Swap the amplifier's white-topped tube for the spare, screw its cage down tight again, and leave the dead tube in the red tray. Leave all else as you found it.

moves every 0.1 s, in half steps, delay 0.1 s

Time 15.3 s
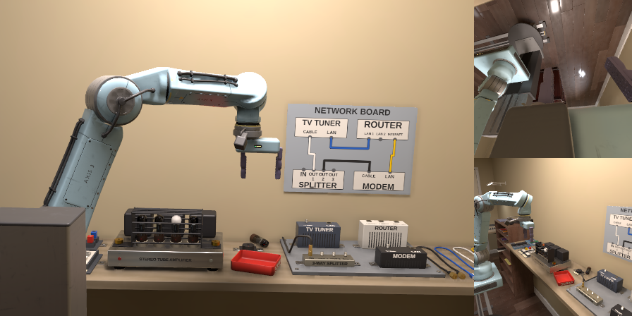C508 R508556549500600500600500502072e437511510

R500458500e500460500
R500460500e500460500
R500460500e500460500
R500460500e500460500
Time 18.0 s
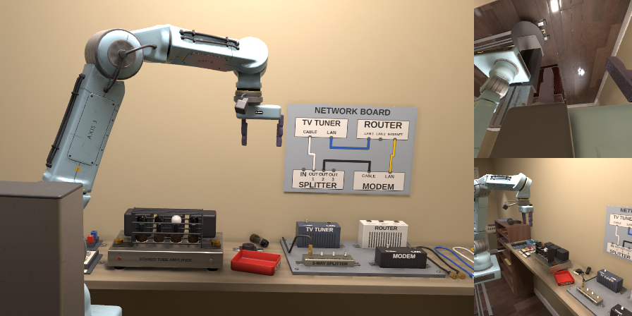C508 R508537549500600500600500502072e438488508

R469500529500492500500 B500496480
R470498525500492500500 B500495479
R469500529500492500500 B501495478
R468500530500490500500 B501495477
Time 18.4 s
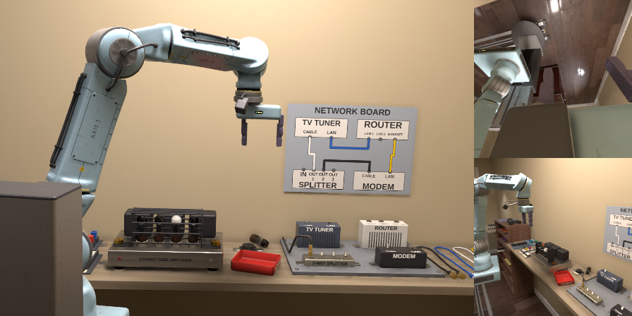C508 R508537549501600499600500502072e438487507

R466500531500490500500 B500495477
R467498528500492500500 B501495476
R466500531501490502500 B502495476
R464502532501490502500 B501495476
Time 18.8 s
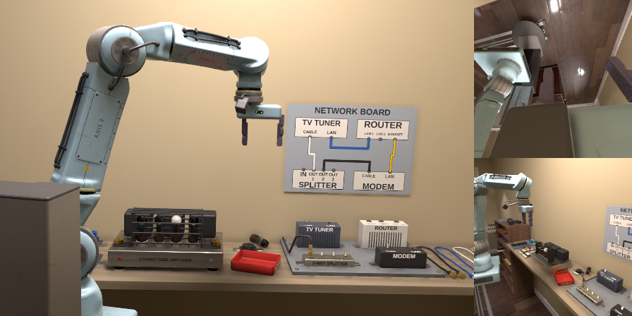C508 R508537549501600499600499502072e439486505

R465500529500490500500 B501495476
R467498528500490500500 B501496476
R467500533500490500500 B501495476
R466500526500492500500 B502495477
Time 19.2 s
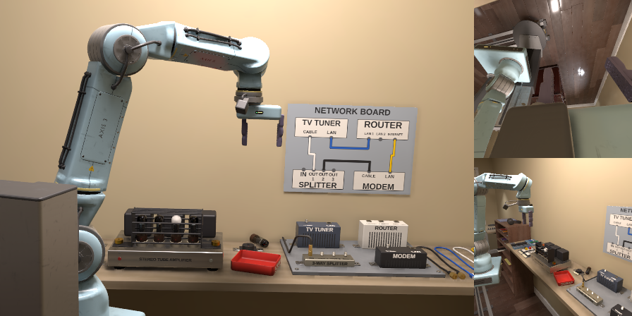C508 R508537549500600500600500503072e440485504

R467500528500492500500 B502495477
R468500530500490500500 B501496477
R470498525500492500500 B501496478
R470500525500492500500 B502496479
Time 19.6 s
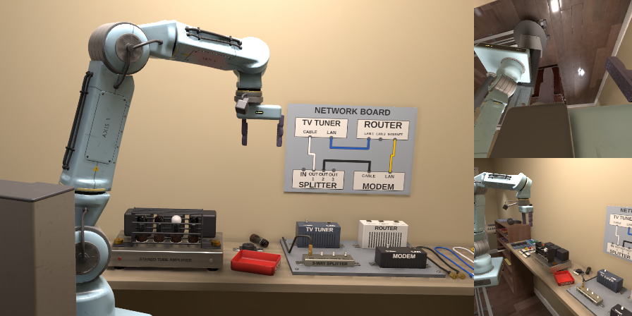C508 R508537549500600500600500503072e441485503

R472502526500492500500 B502496480
R474500525500492500500 B501496480
R476498520500492500500 B501497482
R476500520500494500500 B502497483
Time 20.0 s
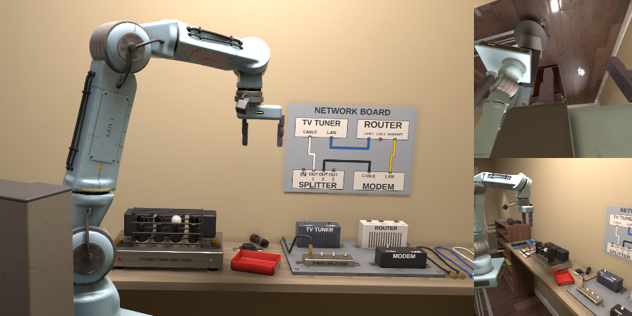C508 R509537549500600500600500502072e442484501

R476500520500494500500 B502497484
R480500518500494500500 B501497485
R482500515500494500500 B501498487
R484500514500496500500 B501499488
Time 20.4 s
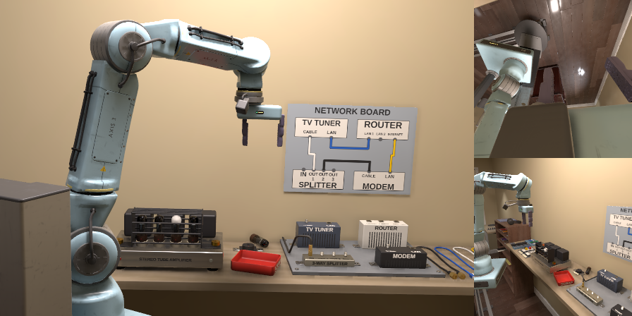C508 R509537549500600500600500502072e443484500

R486500513500496500500 B501498489
R488500508 B501498491
R491500509500498500500 B500499493
R493500508500498500500 B500499495
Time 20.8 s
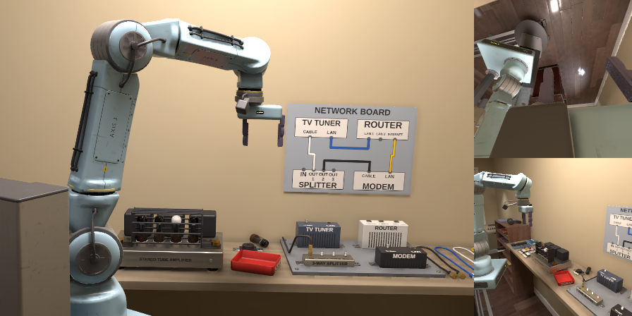C508 R509537549500600500600500502072e443484500

R495500502500498500500 B501500497
R499502503 B501500498
hold
R499498498
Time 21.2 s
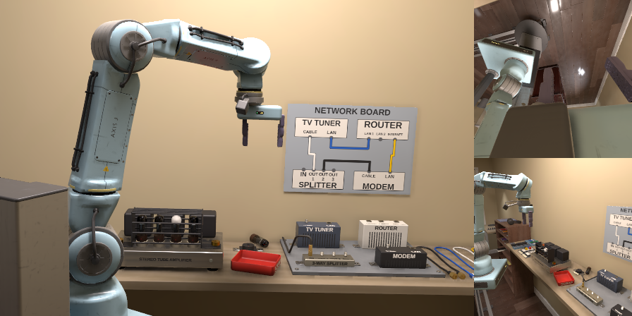C508 R509537549500600499600500502072e444484500

hold
hold
hold
hold
R499488512500500500464
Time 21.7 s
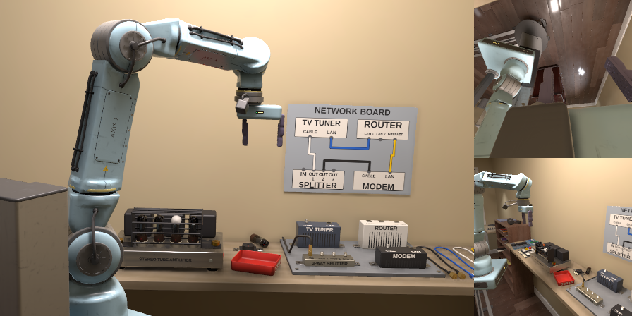C508 R509537549500600500600500502072e444484500

R497480523500504500500
R496502539502526505500
R493532553506548508500
R493554562505562511500
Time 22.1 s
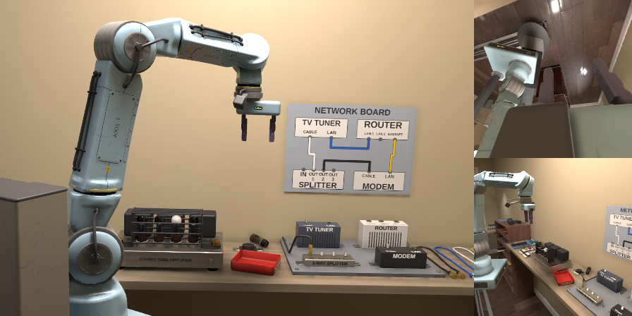C508 R508535554499600500600501494048e446484502

R491566563506566513500
R491574563505568515500
R491578563503570516500
R489582564501570517500
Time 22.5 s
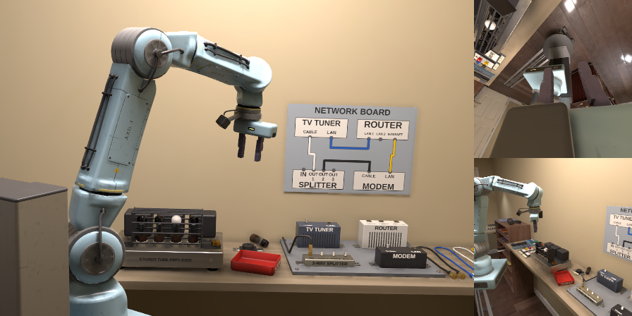C508 R506549568491599507585511448036e453487508

R489584564499568518500
R489584562497566519500
R489586562497566519500
R489586558496566521500
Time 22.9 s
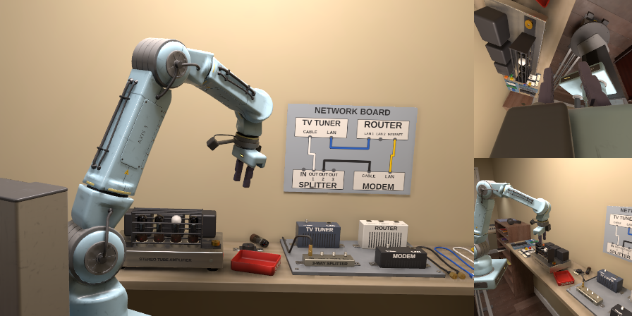C508 R504568582483598513546519413036e461491517

R488586556495564522500
R488586556493564523500
R485588555491564524500
R484586551491562524500
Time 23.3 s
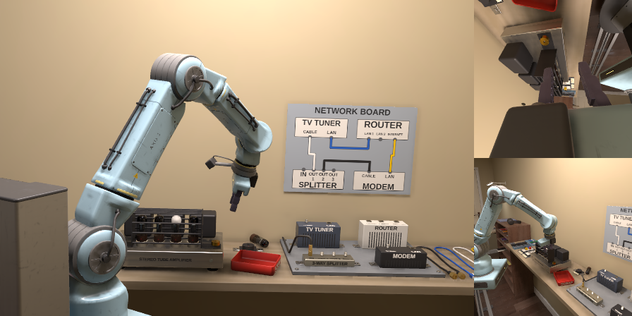C508 R501587595475595519495519402036e469499530

R482582548489560525500
R484572538490552522500
R486558528492542517500
R490536516495528513500
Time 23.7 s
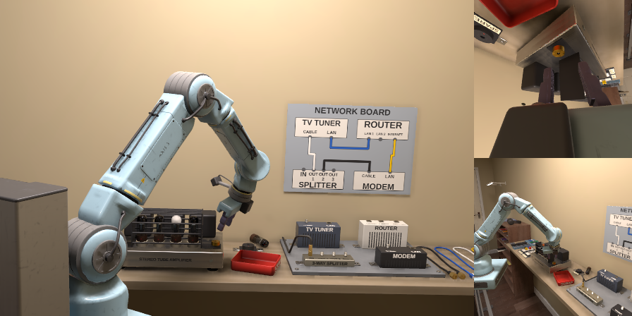C508 R497605605468591525451506413036e474508542

R493520508497516508500
R497508503
R498502501500502500500
hold
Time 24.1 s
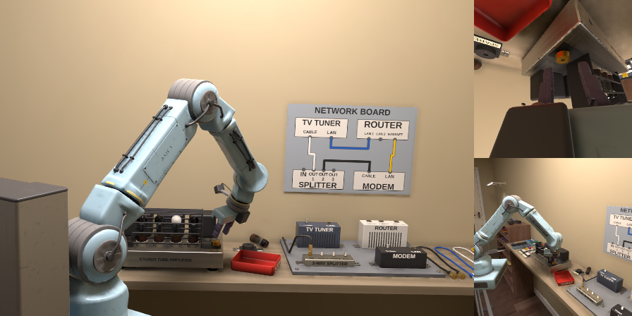C508 R495611607466590527439500421036e475511545

hold
R491512504
R484524507499498503500
R484528509
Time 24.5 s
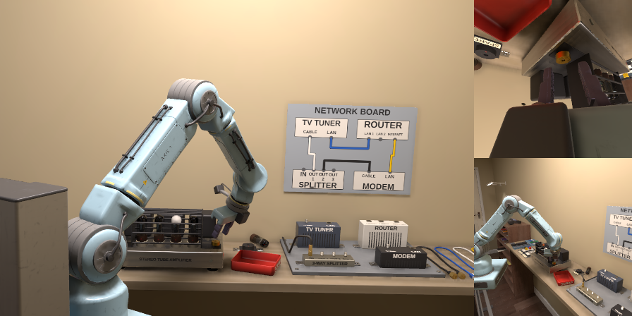C508 R495611608466590527438501421036e475511545

R490526507500500500500
R490520502
R490514498500500500464
R494506496
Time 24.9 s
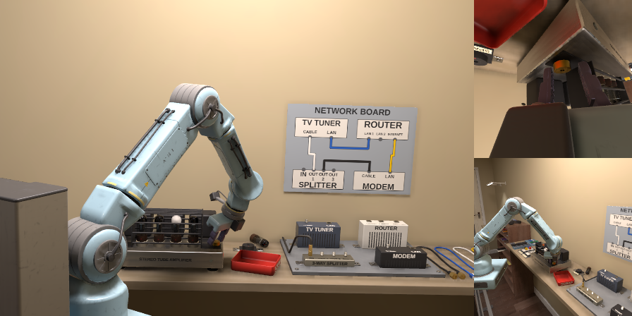C508 R492617609465590527439500421036e476514548

hold
hold
R497502497
hold
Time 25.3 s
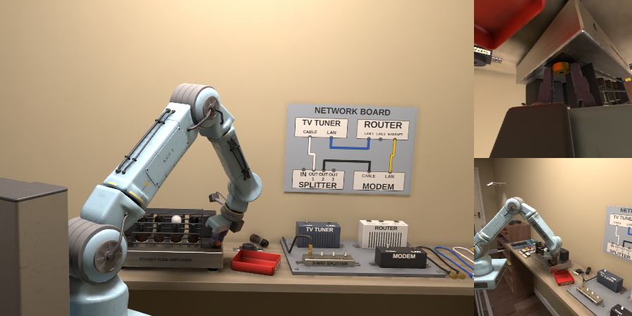C508 R492618609465590527439500421025e476514548

R497502497500498500500
R495502498500486500500
R493502499500470500500e515514504
R491502500498450501500
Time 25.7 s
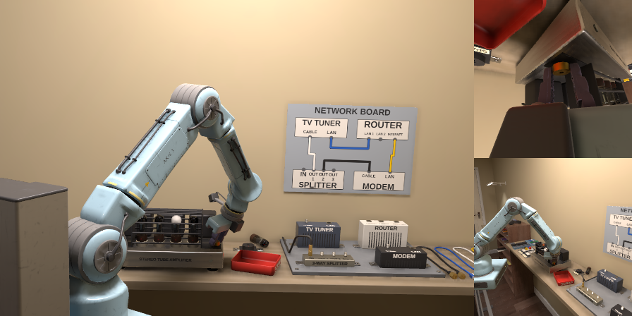C508 R491618609464590526442500419024e476514548

R489502500500436500500
R488502499500434500500
R490502498500440500500
R492502497500456500500
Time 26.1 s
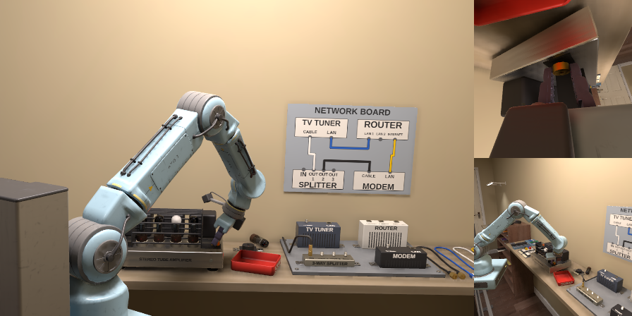C508 R490618609457590508481500402024e480519551

R494502496500474500500
R494502496500486500500
hold
hold
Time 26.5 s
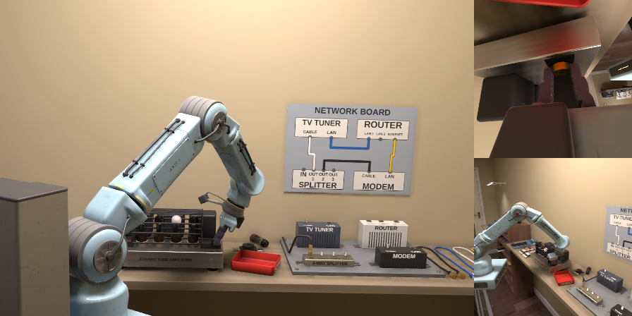C508 R489618609457590498503500400024e480522553

R497502497501500502510
R497502497501500502504
R497502497498502501500
R500502496498516501500
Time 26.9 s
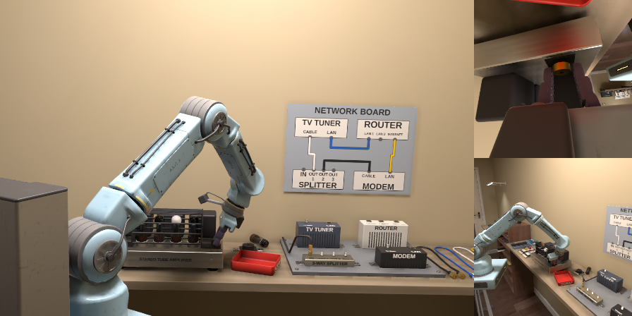C508 R489618610456590499504500400032e481522553

R503502497500530500500
R505500498500536500500
R507500497498536501500
R508498499498536501500
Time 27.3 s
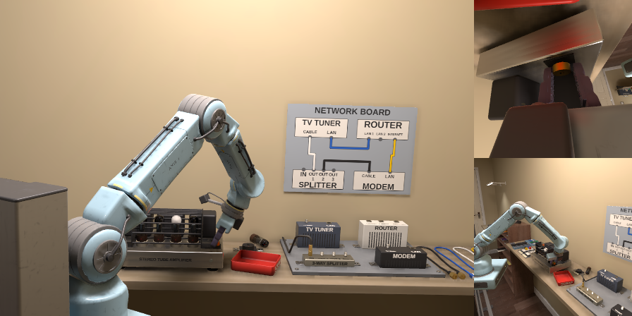C508 R489618610456590507485500401028e480520552

R506498499499536498500
R506498499499538498500
R508500499500534500500
R520500491500520500500
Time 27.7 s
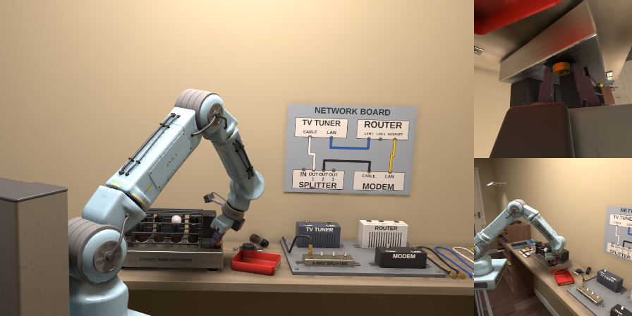C508 R491618610460590518459500409028e478517550

R528500483
R518500485
R499500492
R466500511
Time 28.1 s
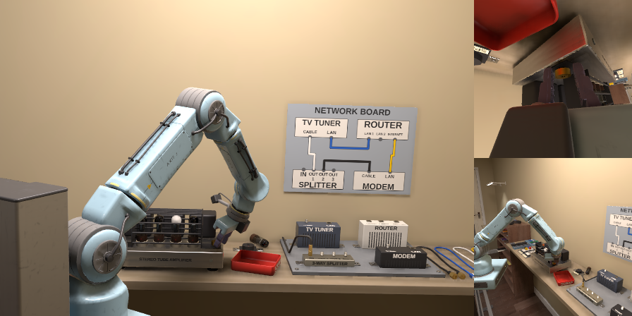C508 R495618607462590522451500413028e479516548

R444500532
R451500533499500503500
R491500519
R539500493
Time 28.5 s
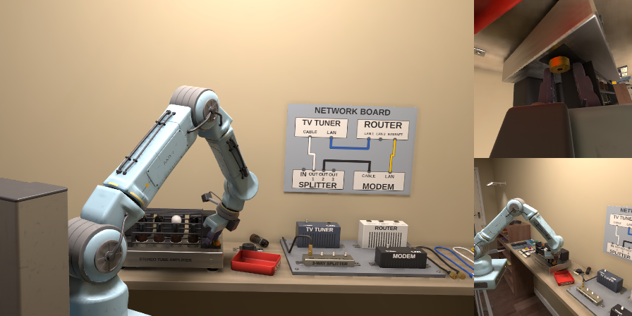C508 R487618612462590522450500413028e475515551

R557500472
R542500466
R506500480
R462498508e488490499
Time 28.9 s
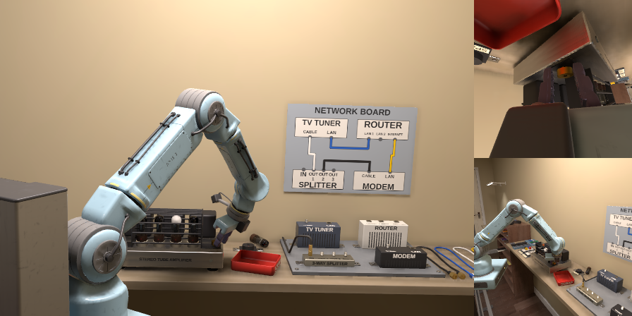C508 R495618608461590522450500413028e479517548

R443498530
R455500531
R491500519
R537500494
